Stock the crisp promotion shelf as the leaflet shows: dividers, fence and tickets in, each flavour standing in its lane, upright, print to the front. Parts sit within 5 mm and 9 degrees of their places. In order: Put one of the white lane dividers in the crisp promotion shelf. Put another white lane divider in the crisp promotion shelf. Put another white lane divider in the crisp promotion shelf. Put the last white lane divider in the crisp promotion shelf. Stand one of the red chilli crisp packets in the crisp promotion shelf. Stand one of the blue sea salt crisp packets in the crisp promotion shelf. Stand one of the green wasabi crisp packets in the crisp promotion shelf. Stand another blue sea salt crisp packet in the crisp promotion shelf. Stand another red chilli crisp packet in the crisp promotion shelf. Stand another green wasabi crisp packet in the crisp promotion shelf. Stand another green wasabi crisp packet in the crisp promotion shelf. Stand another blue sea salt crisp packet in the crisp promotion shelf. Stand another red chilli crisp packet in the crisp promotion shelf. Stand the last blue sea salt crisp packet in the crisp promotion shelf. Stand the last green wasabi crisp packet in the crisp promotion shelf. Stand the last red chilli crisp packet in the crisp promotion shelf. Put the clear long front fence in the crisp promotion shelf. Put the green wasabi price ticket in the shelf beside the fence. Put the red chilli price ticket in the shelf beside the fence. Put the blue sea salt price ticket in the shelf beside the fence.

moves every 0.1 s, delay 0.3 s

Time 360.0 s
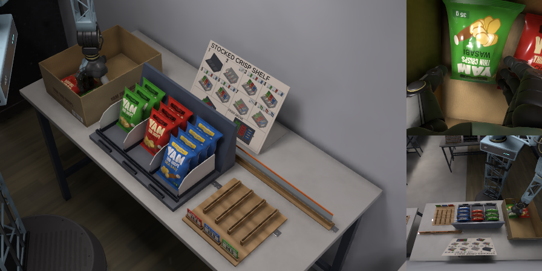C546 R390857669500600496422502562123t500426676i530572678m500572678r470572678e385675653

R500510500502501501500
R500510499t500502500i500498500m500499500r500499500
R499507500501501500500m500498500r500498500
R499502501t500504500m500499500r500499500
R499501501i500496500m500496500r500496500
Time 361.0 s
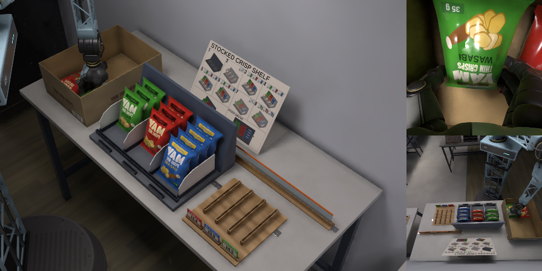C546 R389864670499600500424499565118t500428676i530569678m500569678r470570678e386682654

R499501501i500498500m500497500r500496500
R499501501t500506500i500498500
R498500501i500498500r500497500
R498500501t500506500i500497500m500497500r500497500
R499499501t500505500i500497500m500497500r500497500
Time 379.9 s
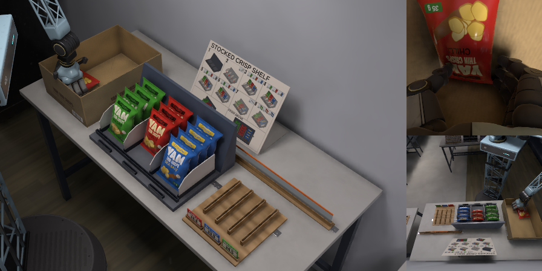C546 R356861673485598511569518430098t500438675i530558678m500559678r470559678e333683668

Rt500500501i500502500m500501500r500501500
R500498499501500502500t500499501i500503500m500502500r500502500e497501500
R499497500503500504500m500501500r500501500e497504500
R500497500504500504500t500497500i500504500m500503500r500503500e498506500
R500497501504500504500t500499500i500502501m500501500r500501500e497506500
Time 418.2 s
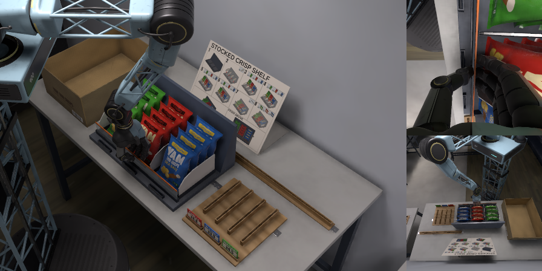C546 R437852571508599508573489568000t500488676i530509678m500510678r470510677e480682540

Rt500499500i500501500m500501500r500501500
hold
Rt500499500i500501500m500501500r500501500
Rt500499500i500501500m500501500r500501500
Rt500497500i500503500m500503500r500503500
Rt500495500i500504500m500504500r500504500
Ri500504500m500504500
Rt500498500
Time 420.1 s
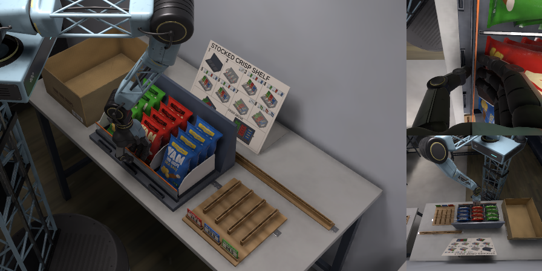C546 R437851571508599508573489568011t500482676i530515678m500516678r470515678e480681540

R522480476t500499500i500501500r500501500e495468480
R530480467t500496500i500504500m500504500r500505500e493464473
R537481462i500505500m500505500e491463470
R540484459e490466469
R540488457e489474469
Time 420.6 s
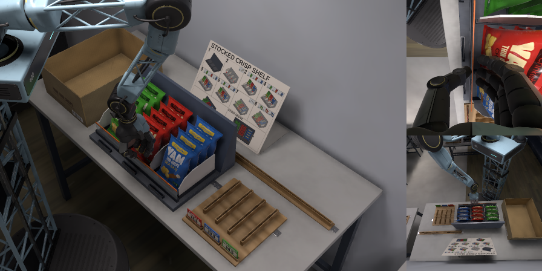C546 R443839564508599508573489568011t500482676i530516678m500516678r470515678e478666534

R540491457e490479473
R540493457e490484474
R541495457499499500500e491489475
R541497456e492493476
R541498456e493497477
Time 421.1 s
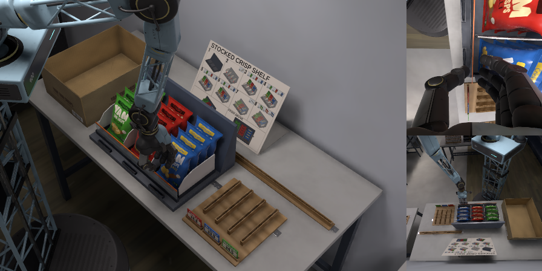C546 R464831541508599508573489568019t500478676i530520678m500521679r470520678e473650517

R540500456500500500500
R540501456
R540503457
R541505457
R541506457
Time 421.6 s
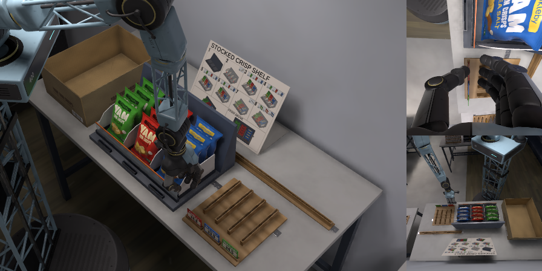C546 R486829517507599507572490569019t500478676i530520678m500521679r470520678e468647504

R540510457
R539514458500499499500
R535518462
R532520466
R524522475
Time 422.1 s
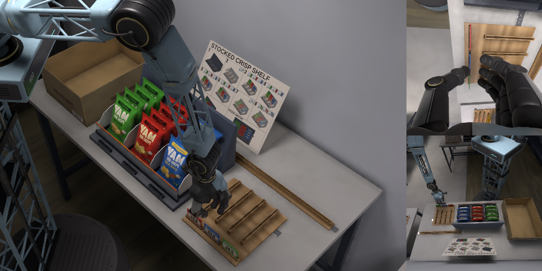C546 R508832493507599507572490569020t500478676i530520678m500521679r470520678e467655493

R515522484
R507520492
R503516497
R500510500
R500504501
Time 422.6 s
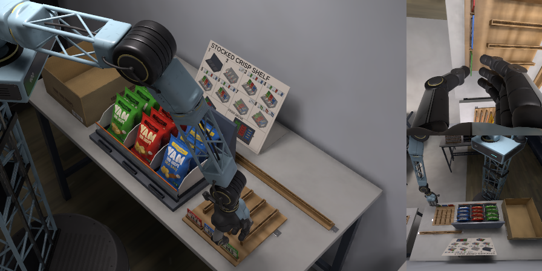C546 R523844477507599508571490569020t500478676i530520678m500521679r470520678e467673486

hold
hold
R500500500
hold
hold
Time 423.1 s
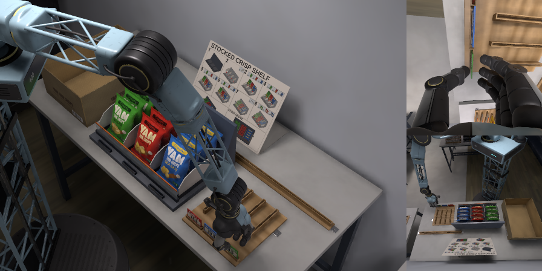C546 R524848476507599507571489569020t500478676i530520678m500521679r470520678e467678486

R499506500
R499511500499500500500t500503500i500498500m500497500r500497500
R499513500t500507500i500494500m500494500r500494500
R501511500
R500507501t500507500i500494500m500494500r500494500
Rt500507500i500494500m500494500r500494500
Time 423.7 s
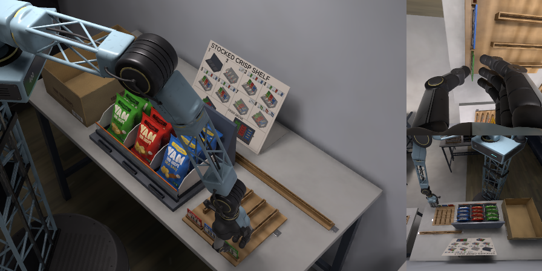C546 R524851476507599507572490569019t500478676i530520678m500520679r470520678e467680486

R500500500t500507500i500494500m500494500r500494500
Rt500505499i500494499m500494499r500494499
Ri500498499m500498499r500498499
Rt500507496i500497498m500497498r500497498
R500499500t500511495i500496498m500496498r500495498
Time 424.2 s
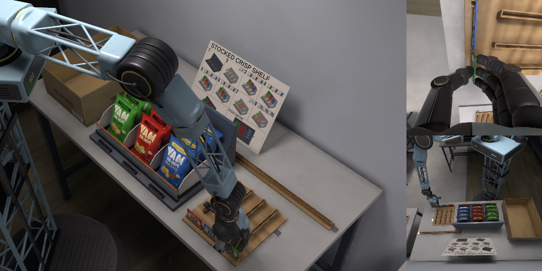C546 R524854476508599507571490569001t500488677i530512679m500512679r470511679e468684487

R500493500t500511495i500495498m500495498r500494498
R500485500
R500477500
R500472500
R500469501
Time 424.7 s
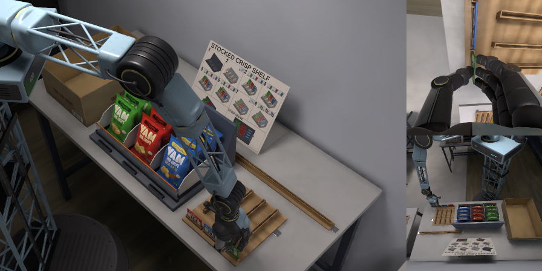C546 R524852476508599506571490569000t500489676i530511678m500511678r470510678e468682487

R497470503
R491475509
R483480516501500500500
R472482525
R463481532501500499500
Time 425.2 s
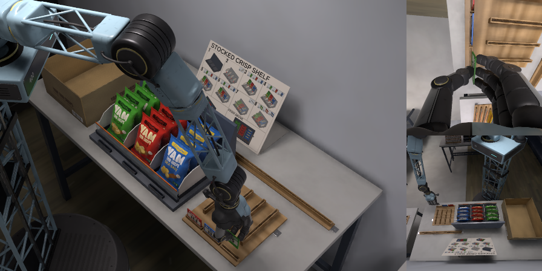C546 R523837477508599506571490569000t500489676i530511678m500511678r470510678e466668487

R458483538
R456487539502500500500
R455493540502500500500
R454496539
R454499540
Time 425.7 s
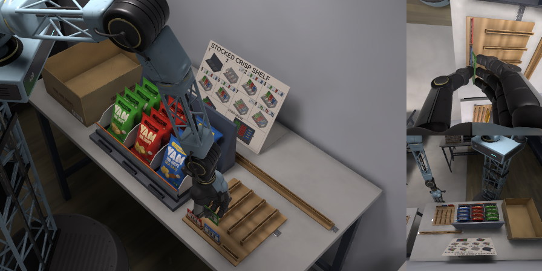C546 R505827493510599508571488569000t500489676i530511678m500511678r470510678e464651490

R454500540
R454502540
R454503540e506505512
R455504541e508509513
R455504540e510512518
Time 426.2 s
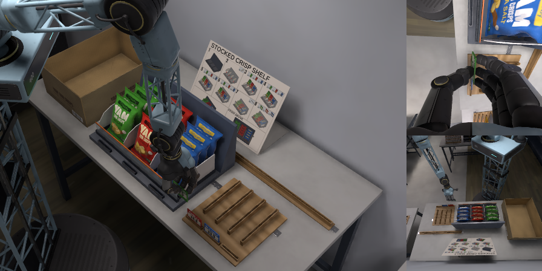C546 R480826515510599509571486569000t500489676i530511678m500511678r470510678e464644496

R455504542
R455504542
R457503542
R457504543e513526529
R457504543e513528531
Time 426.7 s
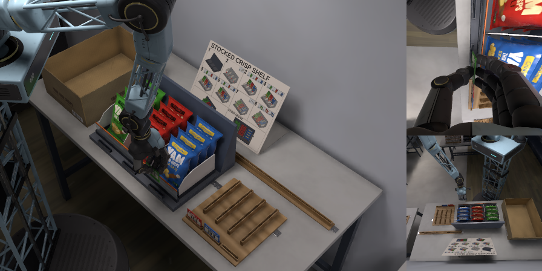C546 R455828538510599509571486569000t500489676i530511678m500511678r470510678e469649505

R457505543e512533533
R458506544501500500500e511536534
R458507544502500499500e509542534
R459509544502500498500e507548535
R460511543503500497500
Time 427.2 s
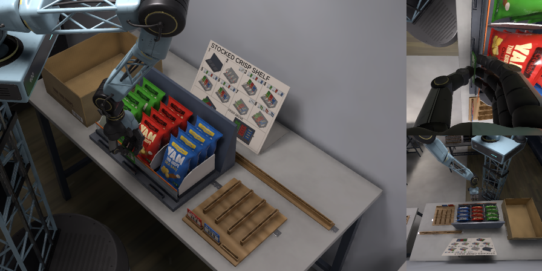C546 R432831562510599509571486569000t500489676i530511678m500511678r470510678e477663522

R462514541504500496500
R466516537504500496500e497558528
R474517528504500497500
R483518518503500497500
R491518509
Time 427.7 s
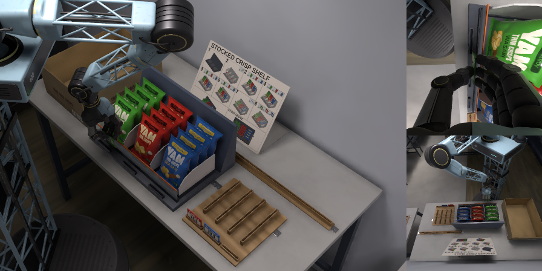C546 R411837586515598514570480568000t500489676i530511678m500511678r470510678e480690542

R496516504
R499510501501500500500
R500505500
hold
hold
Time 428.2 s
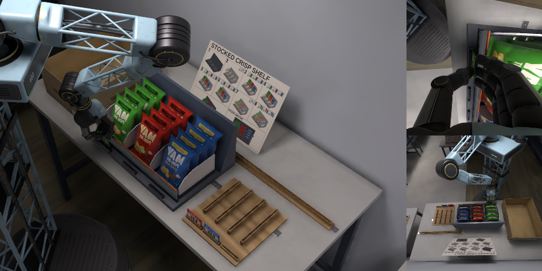C546 R404847594519597517570475567000t500489676i530511678m500511678r470510678e477709550

hold
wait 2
R500500499
R499501499500500499500
R499501499501500498500
R499501499501499498500
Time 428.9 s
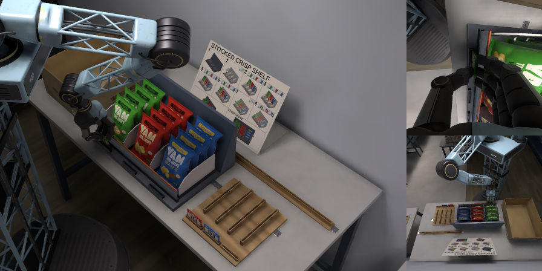C546 R404847594519597517570475567000t500489676i530511678m500511678r470510678e477710550

R499501499501499498500
R498502499
R499502499501500499500
R500501499501500498500
R499501499501499498500
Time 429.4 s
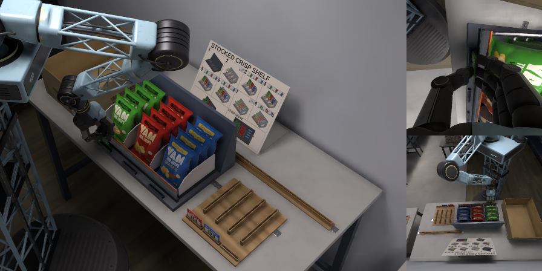C546 R404848593521596519568472567000t500489676i530511678m500511678r470510678e476713550

R499502499
R500504500501500499500
R500505500
R499505499e499506497
R499505499e499505497
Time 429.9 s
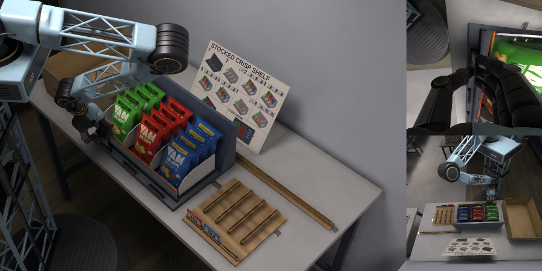C546 R403849593523595520567469567000t500489676i530511678m500511678r470510678e476715549

R500504500e499504498
hold
hold
hold
Rt500505498i500497499m500498499r500497499
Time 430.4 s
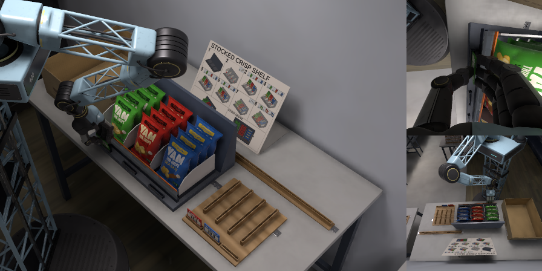C546 R403851593524595521567468567000t500489676i530511678m500511678r470510678e475718548

R500499500t500501500i500499500m500499500r500499500
Rt500499500i500501500m500501500r500501500
Ri500501500
Rt500499500i500501500m500501500r500501500
Ri500502500m500502500r500502500
Rt500495500i500505500m500505500r500505500
Rt500492499i500506499m500506499r500506499
Rt500494499i500504499m500504499r500504499
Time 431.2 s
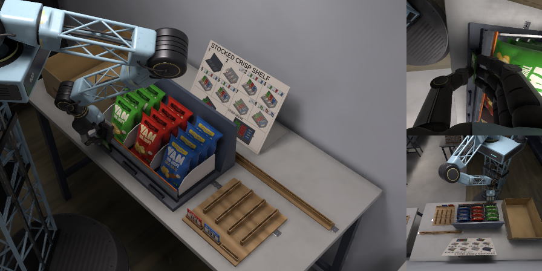C546 R403851593524595521567468567002t500487677i530513679m500512679r470512679e475718548

Ri500501500m500501500
Rt500499500
hold
hold
hold
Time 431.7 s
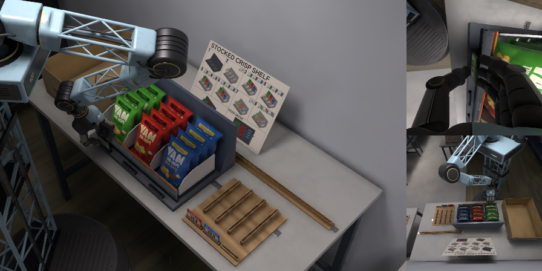C546 R403851593524595521567468567013t500481676i530518678m500517678r470517678e475718548

R500498499
R500491499
R501484499
R506480496499500501500t500501500
R513480490t500499500i500502500m500502500r500502500
R525480481499500501500t500497500i500503500m500504500r500503500e509458477
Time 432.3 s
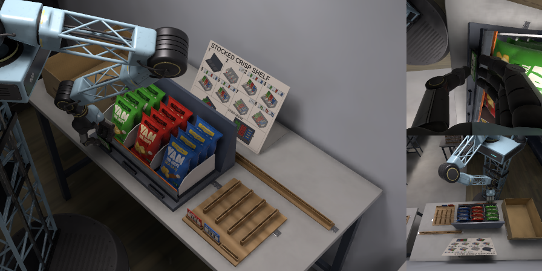C546 R403850593524595521567468567014t500480676i530517678m500517678r470517678e476717548

R535480473498500502500r500503500e508446469
R543482467498500503500m500502500e505437465
R547486465498500503500e501437464
R548490462497500503500e497442465
R548493461497501503500
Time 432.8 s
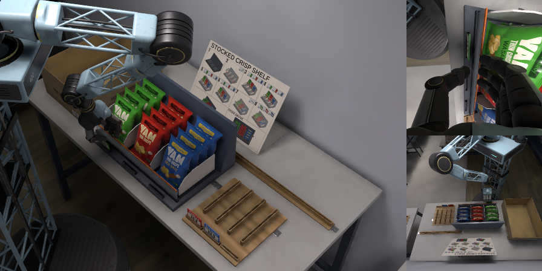C546 R414839585522596519568471568018t500478676i530520678m500520678r470519678e479697540

R547495460497501503500
R546496460498500503500
R546496459498500503500
R545497457497500503500
R544498457497500503500e490476482
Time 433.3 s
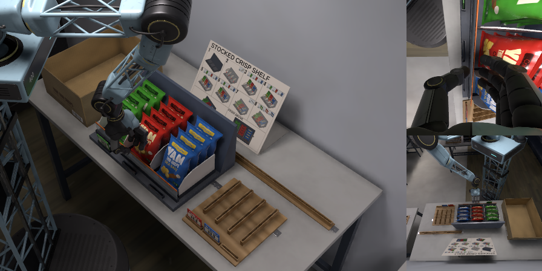C546 R437834566517597515569477568020t500477676i530520678m500520678r470520678e477667522

R544498457498501502500e490481480
R544499456498501502500e492486484
R543501455498500502500
R542506456498500502500
R541510457498500501500
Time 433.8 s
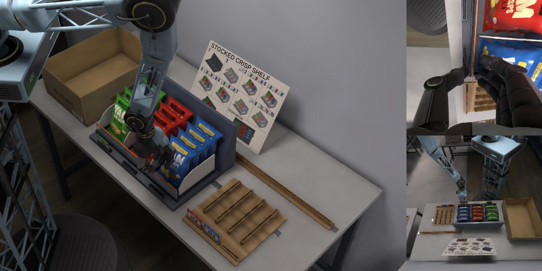C546 R463832540511599510571485569020t500477676i530520678m500520678r470520678e472652511

R539515459499500501500
R535520463499500501500
R527522473
R517522483
R509520492
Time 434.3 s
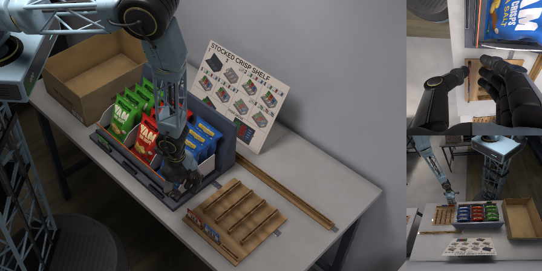C546 R486836516508599508571489569020t500477676i530520678m500520678r470520678e469653501

R503517497
R500511499
R500505500
hold
hold
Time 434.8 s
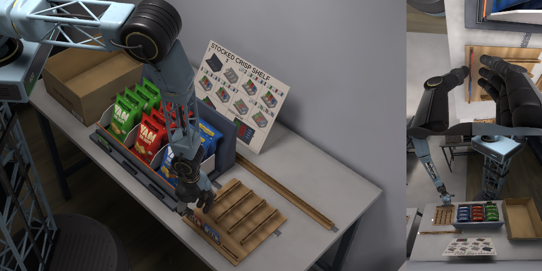C546 R495847507507599507571490569020t500477676i530520678m500520678r470520678e470665497

hold
hold
hold
R500505500500501500500
R500511500t500502500i500498500m500498500r500499500
R500514500t500506500i500495500m500495500r500495500
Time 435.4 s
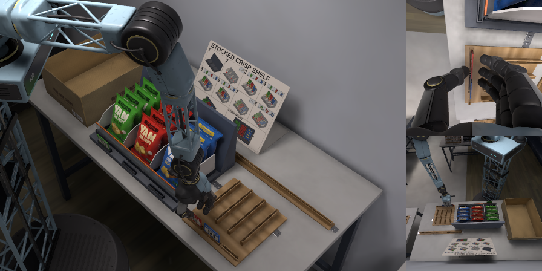C546 R495848506507599507571490569020t500477676i530520678m500520678r470520678e471666497

R500512499i500495500m500495500
R499508500t500506500i500494500m500494500r500495500
Rt500506500i500494500m500494500r500495500
Rt500505500i500494500m500494500r500495500
Rt500505500i500494500m500494500r500495500
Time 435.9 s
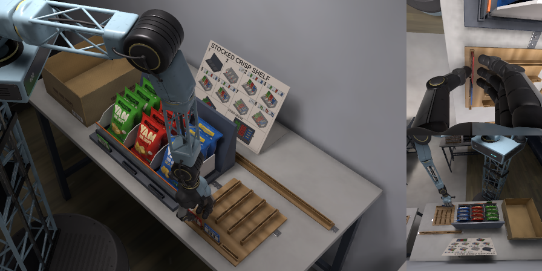C546 R495854506507599507572490569012t500481676i530517678m500517678r470517678e471671497

Rt500505500i500495500m500495500r500495500
Rt500500499i500499499m500499499r500495500
Rt500505497i500498498m500497498r500499499
R500499500t500509496i500496498m500496498r500498498
R500493500t500512495i500494498m500495498r500498498
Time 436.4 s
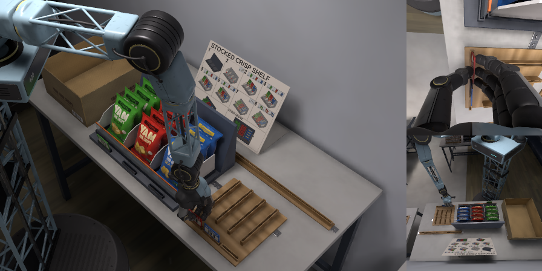C546 R495854506507599507572490569000t500487677i530510679m500510679r470510678e471672497

R500486500i500495498r500497498
R500478500t500510496r500496498
R500472500m500494498
R500469500
R497470502
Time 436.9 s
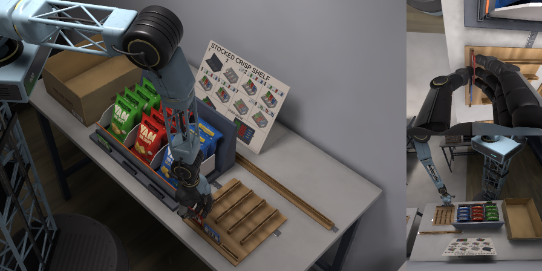C546 R495850506508599507572490569000t500488676i530509678m500510678r470511678e471669497

R491474508
R483478516501500499500
R472482525
R462484532502500498500
R456489537503500498500
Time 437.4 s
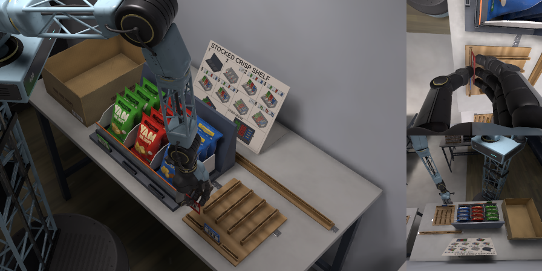C546 R492835509508599507572489569000t500488676i530509678m500509678r470510678e468654499

R454494538503500498500e499499499
R453499539502500498500e503508501
R453502538502500498500e505515501
R453504539503500498500e508520505
R454506539503500498500e510526507
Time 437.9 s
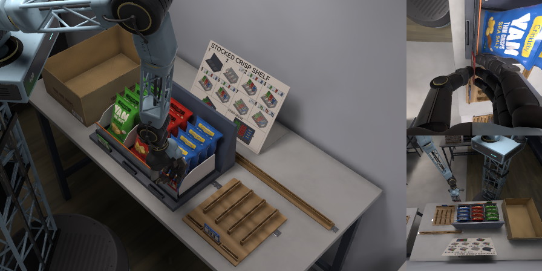C546 R470829528512599511571484568000t500488676i530509678m500509678r470510678e467647500

R455508540503500498500e511534509
R456511540502500498500e512542512
R460515539502499498500e512547515
R466519535502500499500e510549517
R476522527502500499500e507546517
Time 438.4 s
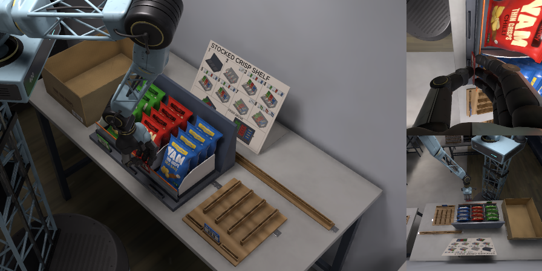C546 R445832550516598515571478567000t500488676i530509678m500509678r470510678e472659504

R485522518e505537511
R492520509
R497517503
R500511500
R500505500
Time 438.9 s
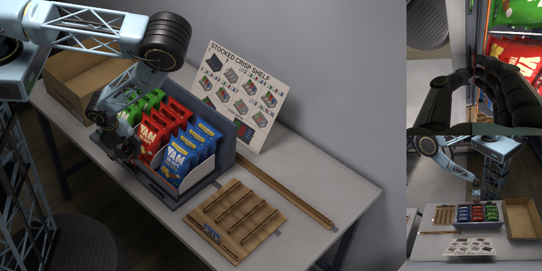C546 R431843565518597517570475567000t500488676i530509678m500509678r470510677e477683513

hold
hold
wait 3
R500500499501500499500
R499501499
R499501499501500499500
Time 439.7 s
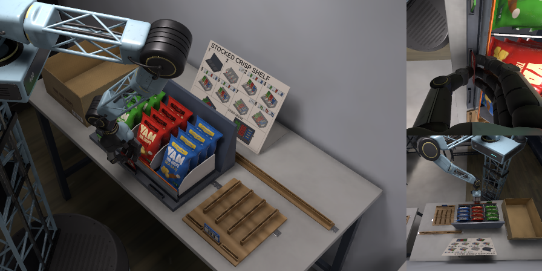C546 R431847565518597517570475567000t500488676i530509678m500509678r470510677e477689514

R499501500501501499500
R499501499501501498500
R499501499501500498500
R499502499501500499500
R499502500501500499500
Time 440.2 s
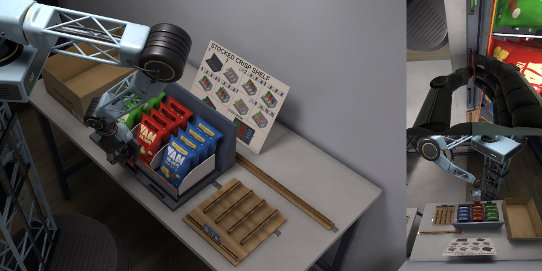C546 R431847565520596519570473566000t500488676i530509678m500509678r470510677e476691511

R499502500501500499500
R499502499501501499500
R500503499501501499500
R500505499
R500505500
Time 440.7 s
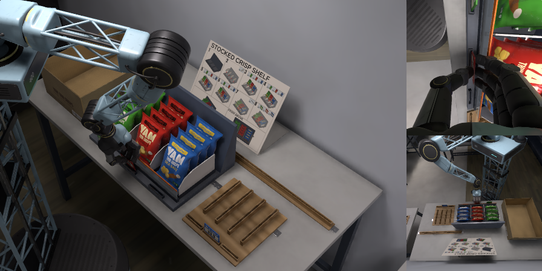C546 R430848565522595520569470566000t500488676i530509678m500509678r470510677e475694509

R500505500
R500504500
hold
hold
hold
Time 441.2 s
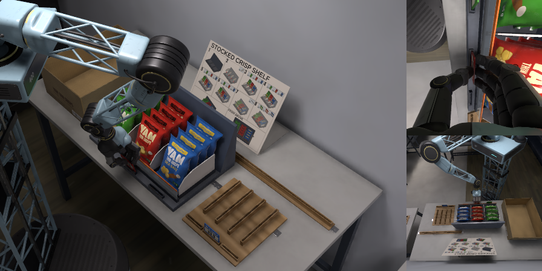C546 R430851564523595521569469565000t500488676i530509678m500509678r470510678e475697507

Rt500505498i500498499m500497499r500498499
R500499500t500501500i500499500m500499500r500499500
Rt500499500i500501500m500501500r500501500
hold
Rt500499500i500501500m500501500r500501500
Ri500501500m500501500r500502500
Rt500495500i500505500m500505500r500505500
Rt500493499i500506499m500506499r500506500
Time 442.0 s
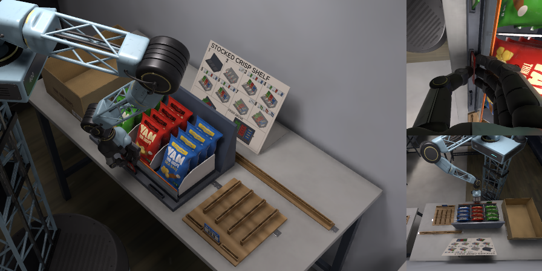C546 R430851564523595521569469565001t500486676i530510678m500511679r470512678e475697508

Rt500495499r500504500
Rt500498500i500503500r500501500
hold
hold
R500494500
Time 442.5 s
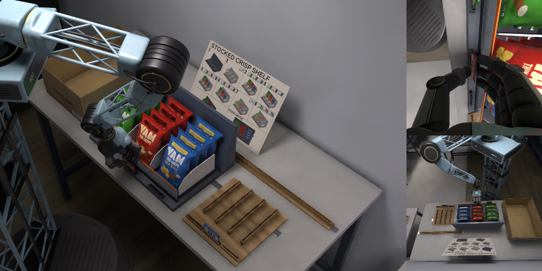C546 R430851564523595521569469565012t500481676i530516677m500516678r470517678e475697508

R500486500
R503482497
R509481492499499501500r500501500e500472494
R518480484499499502500t500497500i500504500m500503500r500504500
R528478476498500502500
